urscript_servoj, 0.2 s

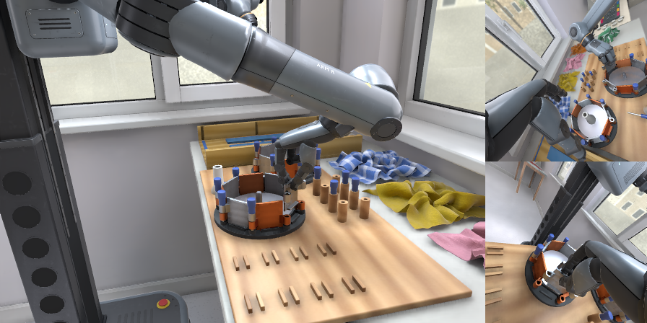R joints 38 58 -55 52 -71 100 39, 457 -346 104, -10 8 -99, -69 71 13, 0, tips 17 40 122, 24 53 124, 6 52 123, -14 43 56. L joints 76 55 -76 105 -106 47 -158, 499 -30 274, 1 -1 -100, -65 76 -1, 96, tips 17 13 122, 29 -106 123, 6 -107 125, -18 -107 121. Torso joints 757. Base. Camera 236 -916 368, 20 92 -34, 97 -23 -4
servoj([0.6635, 1.0038, -0.9532, 0.9026, -1.2442, 1.7393, 0.6824]) # right
rq_move(255) # right
set_thumb([0.017, 0.040, 0.122]) # right
set_index([0.024, 0.053, 0.124]) # right
set_middle([0.006, 0.052, 0.123]) # right
set_ring([-0.014, 0.043, 0.056]) # right
servoj([1.3260, 0.9532, -1.3277, 1.8334, -1.8468, 0.8127, -2.7576]) # left
rq_move(0) # left
set_thumb([0.017, 0.013, 0.122]) # left
set_index([0.029, -0.106, 0.123]) # left
set_middle([0.006, -0.107, 0.125]) # left
set_ring([-0.018, -0.107, 0.121]) # left
set_torso([0.757])
set_base([0.000, 0.000, 0.0000])

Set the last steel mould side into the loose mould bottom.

servoj([0.6649, 0.9898, -0.9593, 0.8812, -1.2497, 1.7334, 0.6718]) # right
set_thumb([0.022, 0.072, 0.105]) # right
set_index([0.022, 0.032, 0.113]) # right
set_middle([0.006, 0.037, 0.114]) # right
set_ring([-0.013, 0.043, 0.056]) # right
